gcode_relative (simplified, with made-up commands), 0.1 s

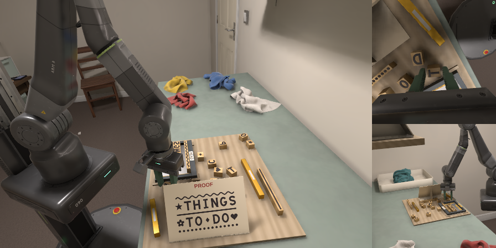R 419 65 36, 0 0 -100, -100 1 0, 38. Base. Camera 681 -294 519, -38 76 -53, 92 39 -9

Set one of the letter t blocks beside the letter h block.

G91 G1 X0.0 Y0.0 Z0.0 A0.0 B0.0 C0.0 S20.1
